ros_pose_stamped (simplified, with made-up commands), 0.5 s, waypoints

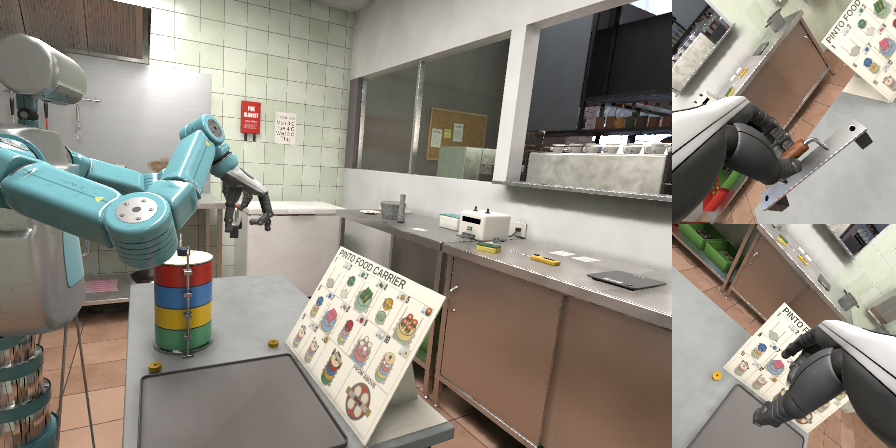R 501 -219 1117, 0 0 -100, 100 0 0, 56, tips 15 2 126, 18 93 127, 5 53 108. L 551 120 1117, 5 -2 -100, -95 29 -5, 10, tips 15 -33 124, 21 -58 125, 4 -58 125. Base. Camera 273 -1104 1279, 45 88 -16, 89 -45 6
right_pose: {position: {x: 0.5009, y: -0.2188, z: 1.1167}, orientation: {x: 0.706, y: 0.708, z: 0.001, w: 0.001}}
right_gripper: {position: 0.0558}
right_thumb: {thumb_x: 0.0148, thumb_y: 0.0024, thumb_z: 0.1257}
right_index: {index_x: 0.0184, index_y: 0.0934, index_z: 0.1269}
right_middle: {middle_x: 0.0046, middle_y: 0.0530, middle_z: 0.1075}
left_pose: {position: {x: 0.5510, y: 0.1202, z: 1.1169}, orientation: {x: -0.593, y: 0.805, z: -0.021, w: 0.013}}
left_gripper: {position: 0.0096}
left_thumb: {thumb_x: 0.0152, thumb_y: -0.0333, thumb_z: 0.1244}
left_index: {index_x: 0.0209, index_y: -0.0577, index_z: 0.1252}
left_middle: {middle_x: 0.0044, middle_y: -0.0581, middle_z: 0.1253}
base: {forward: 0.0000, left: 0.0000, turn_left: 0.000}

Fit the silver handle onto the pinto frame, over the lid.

right_pose: {position: {x: 0.5007, y: -0.2192, z: 1.1172}, orientation: {x: 0.706, y: 0.708, z: 0.001, w: 0.001}}
right_gripper: {position: 0.0960}
right_thumb: {thumb_x: 0.0148, thumb_y: -0.0117, thumb_z: 0.1232}
right_index: {index_x: 0.0227, index_y: 0.1051, index_z: 0.1243}
right_middle: {middle_x: 0.0062, middle_y: 0.1068, middle_z: 0.1249}
left_pose: {position: {x: 0.5509, y: 0.1203, z: 1.1179}, orientation: {x: -0.594, y: 0.804, z: -0.021, w: 0.014}}
left_gripper: {position: 0.0000}
left_thumb: {thumb_x: 0.0180, thumb_y: -0.0566, thumb_z: 0.1156}
left_index: {index_x: 0.0201, index_y: -0.0434, index_z: 0.1194}
left_middle: {middle_x: 0.0048, middle_y: -0.0500, middle_z: 0.1218}
base: {forward: -0.0005, left: -0.0003, turn_left: 0.000}
